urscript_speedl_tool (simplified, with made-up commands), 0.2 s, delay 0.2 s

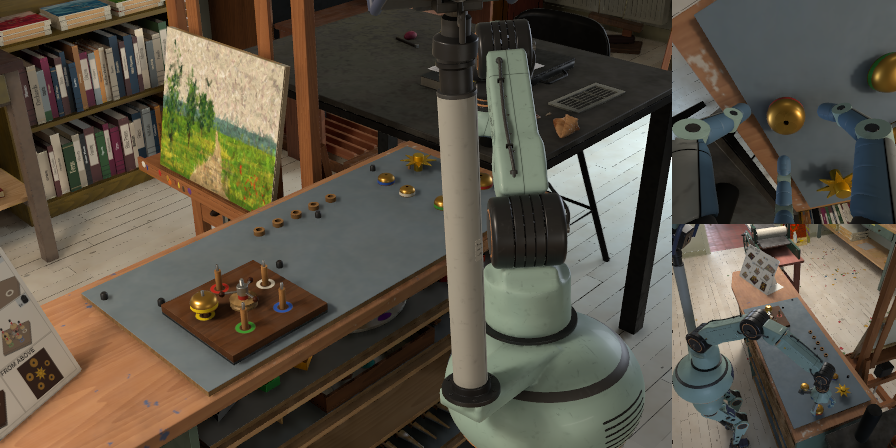R 316 916 1883, 0 100 1, -99 0 16, 85, tips 0 -50 147, 44 25 147, -44 25 147. Base. Camera 1877, -2 49 87, 100 3 0

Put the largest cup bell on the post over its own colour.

speedl(in_tool([0.001, 0.002, 0.092, 0.00, 0.00, 0.00]), a=5)
rq_move(127)
set_thumb([0.000, 0.017, 0.000])
set_index([-0.012, -0.006, 0.000])
set_middle([0.012, -0.011, 0.000])
set_base([0.000, 0.000, 0.00])
